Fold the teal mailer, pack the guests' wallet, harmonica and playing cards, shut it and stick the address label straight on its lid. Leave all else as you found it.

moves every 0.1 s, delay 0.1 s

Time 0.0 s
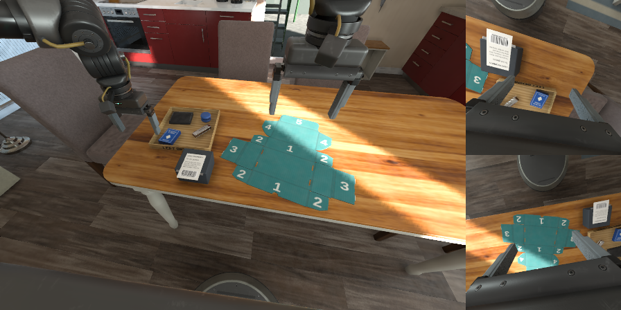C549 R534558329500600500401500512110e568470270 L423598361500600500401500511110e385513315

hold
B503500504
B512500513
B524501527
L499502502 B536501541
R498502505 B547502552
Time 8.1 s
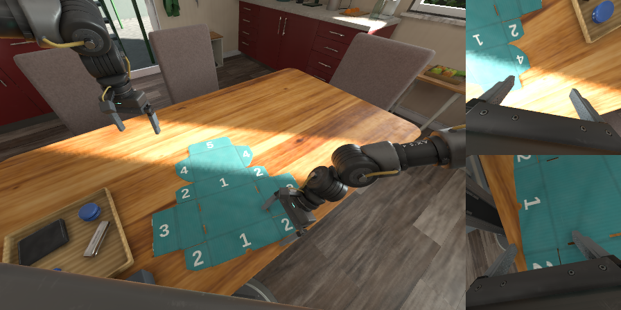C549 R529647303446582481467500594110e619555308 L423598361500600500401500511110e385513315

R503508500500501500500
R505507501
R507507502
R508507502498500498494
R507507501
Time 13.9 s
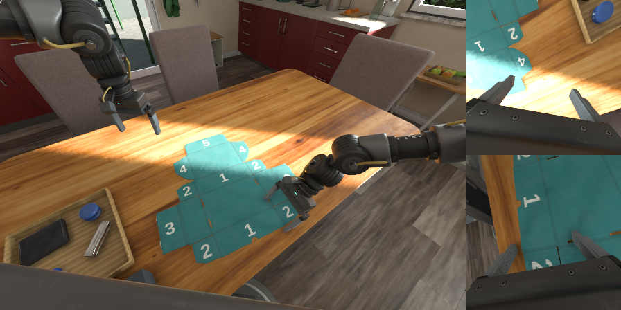C549 R534649314447581476458499591100e618555309 L423598361500600500401500511110e385513315

R502504499
hold
R502504499500500499500
R502504499500500499497
hold
hold
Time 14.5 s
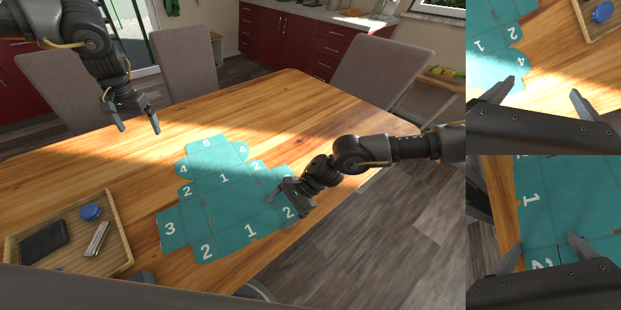C549 R534649313447581476459500591092e618555309 L423598361500600500401500511110e385513315

R502503500500503499500
R503502500500507499500e506499497
R504502501500511499500
R504502501500514499500
R503502502500516499500
R501502503499516500500
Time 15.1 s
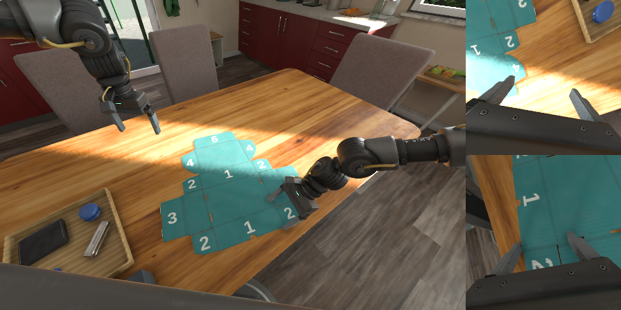C549 R535648314445582484472500596092e623556305 L423598361500600500401500511110e385513315

R500502504499516500500
R499502504500516500500
R499502505500517499500
R498502506499516499500
R498502506499514500500
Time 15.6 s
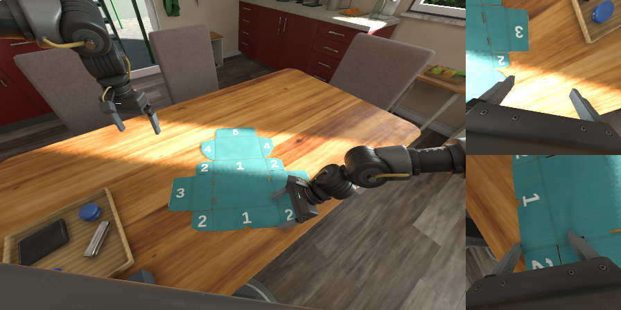C549 R535648315442582498496500600092e626558302 L423598361500600500401500511110e385513315

R498502505499511500500
hold
R500502502500503500510
R500500501
R500496500
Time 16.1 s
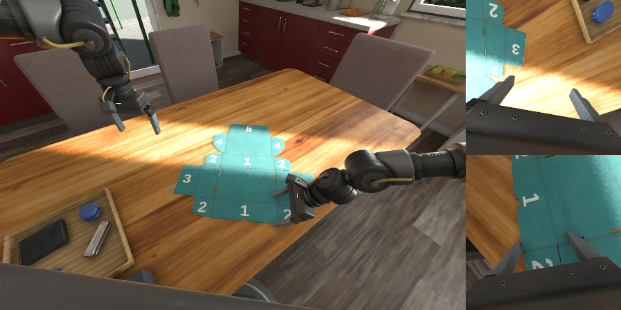C549 R534648317443582507511499599100e627560301 L423598361500600500401500511110e385513315

R500477500499500499500e499478501 Le500500500
R500456500e502463498
R500442500e502452495
R499444498e503456492
R500457500e503466492
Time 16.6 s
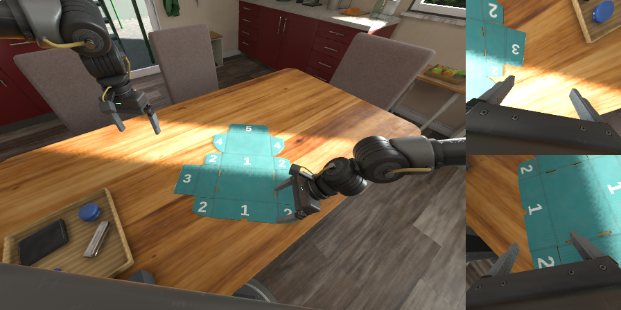C549 R534635317443582506511500599102e628549300 L423598361500600500401500511110e385513315

R500474500
R500488500
hold
hold
hold
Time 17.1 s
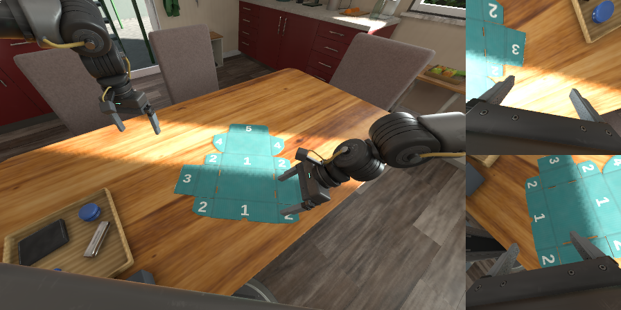C549 R534622317443582506511500599102e628539298 L423598361500600500401500511110e385513315

R507506517495513497460 L523512495501512499500
R513511534489527494460 L546524490502525497500
R517514546486535492460 L561531487503533496500
R517515546486536491464e477491518 L561531488503532496500e525510520
R517514545486536491500e473491520 L561531487503533496500e531511522
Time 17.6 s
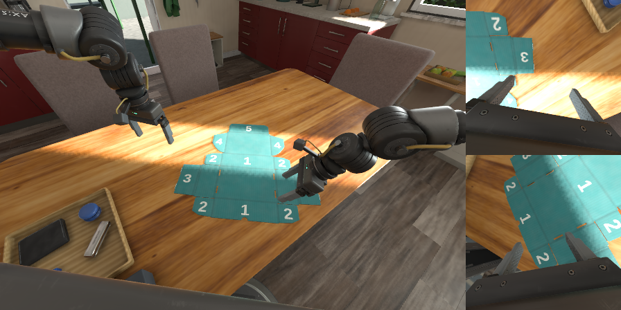C549 R539626330453587512544511589071e623537303 L440607358504600502409502542110e392517321

R517513544486536491500 L560531486503533496500e534514523
R518514544486536491500 L561531486503533495500e536516522
R518515545486536490500 L562531486503533495500e539517521
R517515545486536490500 L560531487503532495500e542519520
R516514545486536491500 L561531486503533496500
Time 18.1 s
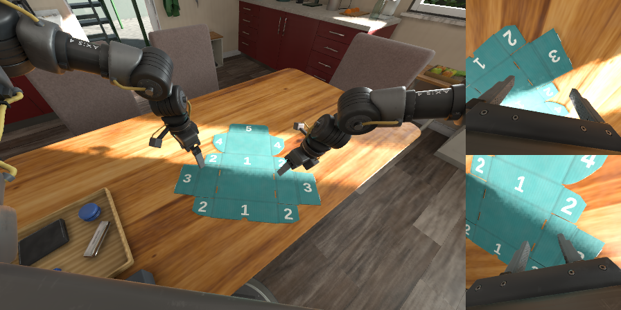C549 R547633351475596512588518544056e607536313 L469621351512599503445504583110e411524332

R516515544486536491500 L560531487503533496500
R515517540487533491500 L559531487503532496500
R510522527492523494500 L558531487503531495500e547525510
R505527513497510497500 L553532488503529495500e548523506
R503520502500502499500 L535532492503519497500e535523504
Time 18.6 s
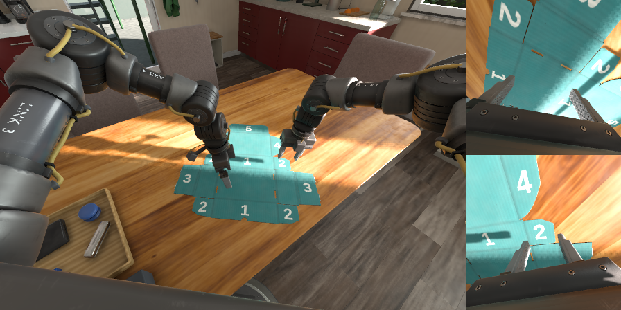C549 R554642369491600500599509492056e590546321 L498637344519598499496502600110e436536338

R501509500 L517532496e517526504
L503527500e506522503
L498521500
L498511501500500500500
hold
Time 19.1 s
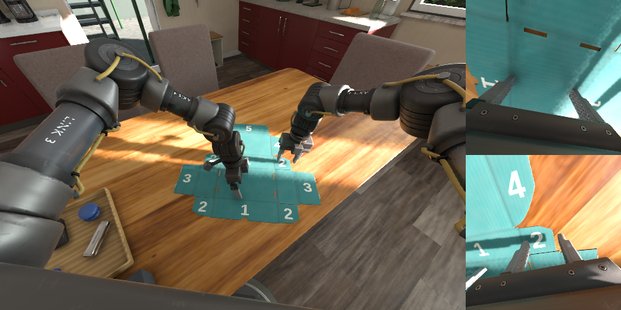C549 R554645369491600501599509492056e590547322 L505648343521598498508500600110e441544340

hold
hold
hold
hold
hold
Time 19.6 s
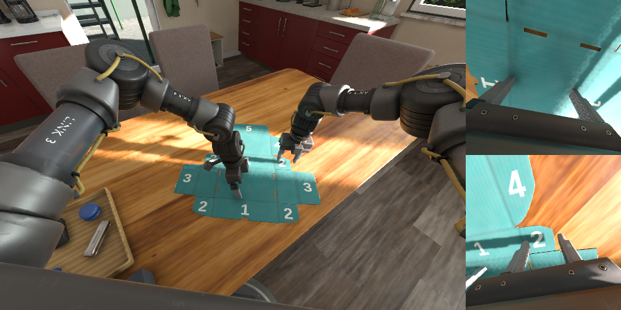C549 R554645370491600501599509492056e590547322 L505648344521598498508500600110e441544340

R501501502
hold
R500501502
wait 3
R498508502 L499510500
R496515503 L499512500
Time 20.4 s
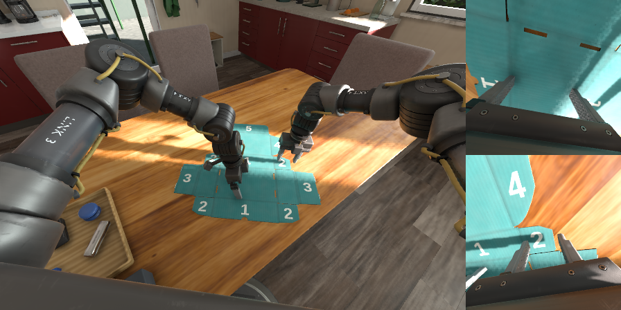C549 R554645370491600501599509492056e589548323 L505648344521598498508500600110e441544340

R493514502
R492507502
R493500502
R495497502
R495490502
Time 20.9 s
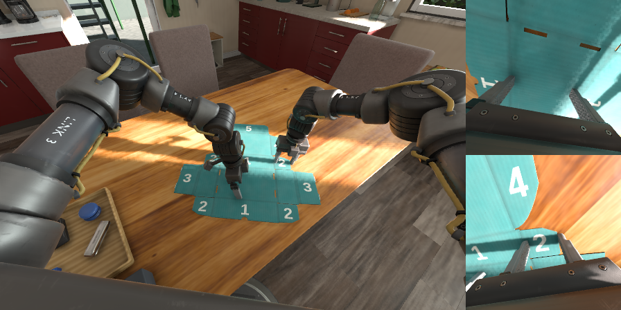C549 R552649371492600501599508491057e586550324 L505648344520598498508500600110e441544340

R493483502
R491479502
R491481502500499502496
R500492502500499508500
R511505501501500514500
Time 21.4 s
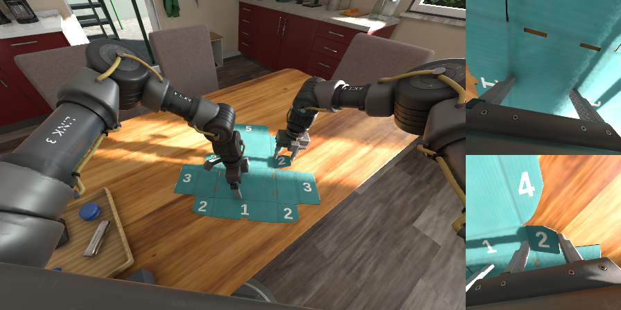C549 R550640371491600501599509492057e588545323 L505648344520598498508500600110e441544340

R515517501501500518496
R510520501501500517500
R499514501501500511500
R491504502501500506500
R489493502501500506500
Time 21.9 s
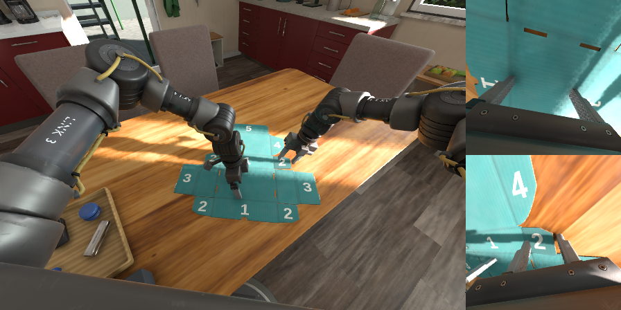C549 R553646370469595503595531492052e601553319 L505648344520598498508500600110e441544340

R489486502500500508495
R481480503500500509500
R470481504500499507496 L499512500
R462489504500499502500e482494508
R459499504499500497496e467496513
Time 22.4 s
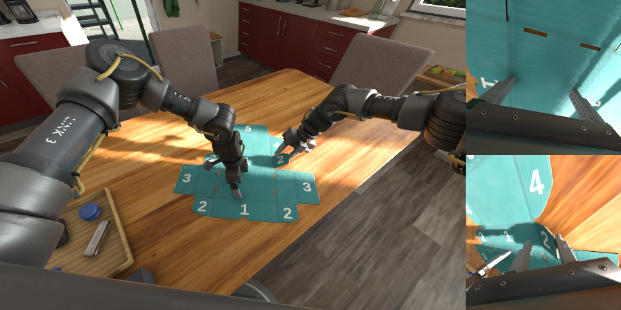C549 R547639371460592504591540492046e603552318 L505648344520598499508500600110e441544340

R460508504499500494500e460499515
R464514505499500495500e461505513
R470517504500500497500
R480515504499500498496
R502503501494498493500
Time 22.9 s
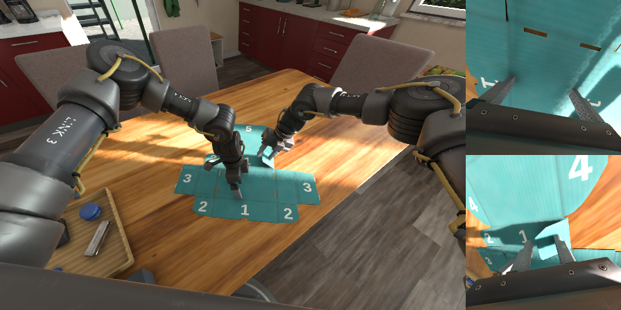C549 R528643372466594503594534492039e585553324 L505649344521598498508500600110e441544340

R521491500490497488492
R530486500490498484500
R527491500494499483469
R525496500496500483500
R523499501498500484500
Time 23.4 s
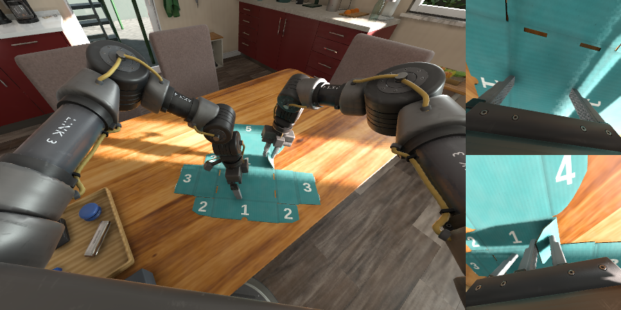C549 R537639372487599491599512492015e571546326 L505649344521598498508500600110e441544341

R513504502499500490500
hold
hold
hold
R501501496505499500500
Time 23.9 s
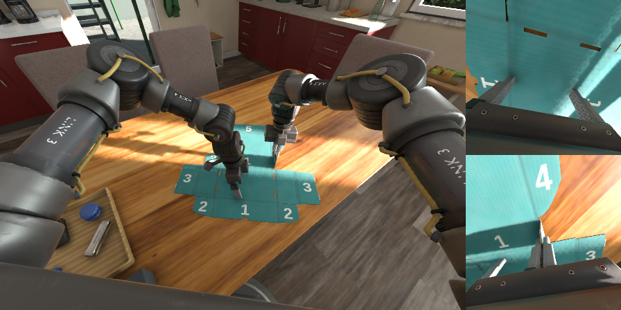C549 R542638372500599490600500491002e567545326 L505649344521598498508500600110e441544341

R500497489511499499500
R499494479518500499500
R498494471519500499500
R497498466521499499500
R496504464520498499500
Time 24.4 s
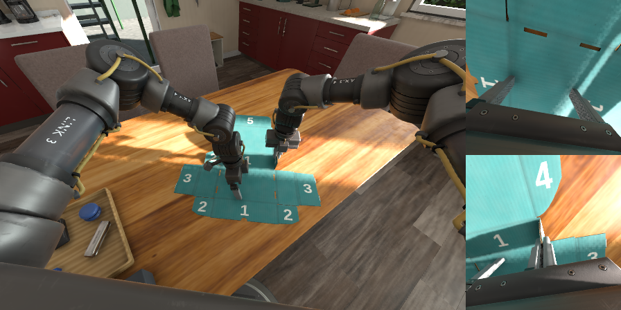C549 R542636366502599513600499490003e582538323 L505649343521598498510500600110e441544340

R496512465520498498500e506502499
R496519467519498498500e492510504
R497525473518498498500e481518508
R498527479515499498500
R499524486511499499500
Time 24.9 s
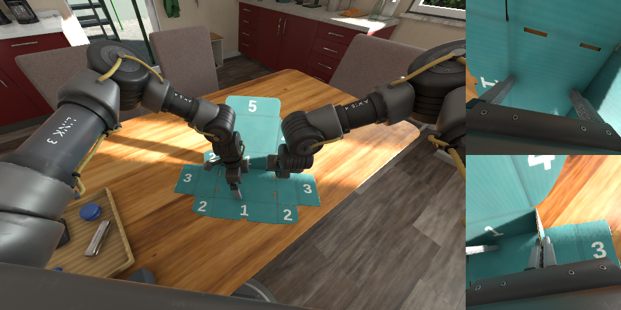C549 R540639352505584553600500491003e581541324 L505649344521598498510500600110e441545341

R499520492506499499537
hold
R499507499
R500490493
R502473483496500501539 L498510501500499500478
